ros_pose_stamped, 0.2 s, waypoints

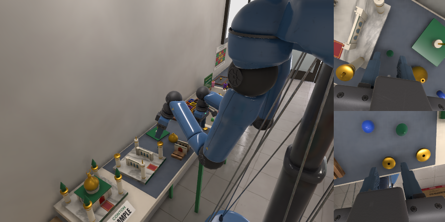R 377 -212 56, -1 0 -100, -6 -100 0, 43. L 501 30 114, 32 11 -94, 29 -96 -1, 34. Base. Camera -12 735 754, 48 -72 -50, -84 -55 -1
right_pose: {position: {x: 0.3773, y: -0.2120, z: 0.0556}, orientation: {x: 1.000, y: -0.029, z: -0.005, w: 0.002}}
right_gripper: {position: 0.0428}
left_pose: {position: {x: 0.5011, y: 0.0299, z: 0.1138}, orientation: {x: -0.974, y: -0.142, z: -0.171, w: 0.032}}
left_gripper: {position: 0.0338}
base: {forward: 0.0000, left: 0.0000, turn_left: 0.000}

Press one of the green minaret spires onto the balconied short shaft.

right_pose: {position: {x: 0.3780, y: -0.2112, z: 0.0549}, orientation: {x: 1.000, y: -0.029, z: -0.004, w: 0.003}}
left_pose: {position: {x: 0.5025, y: 0.0244, z: 0.0754}, orientation: {x: -0.975, y: -0.141, z: -0.171, w: 0.028}}
base: {forward: 0.0000, left: 0.0006, turn_left: 0.000}
